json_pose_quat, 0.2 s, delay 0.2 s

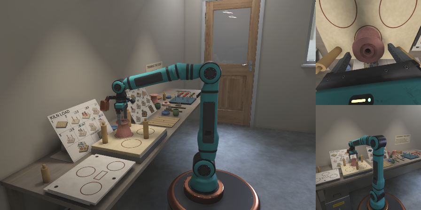R 577 -95 167, 0 0 -100, 17 99 0, 109. Base. Camera 331 1277 648, 1 -96 -27, -100 0 -3
{"arm": {"position": [0.577, -0.095, 0.167], "rotation": [0.001, -0.084, -0.996, 0.001], "gripper": 0.109}, "base": [0.000, 0.000, 0.000]}

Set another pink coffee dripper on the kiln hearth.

{"arm": {"position": [0.545, -0.140, 0.207], "rotation": [0.000, -0.053, -0.999, -0.001]}}
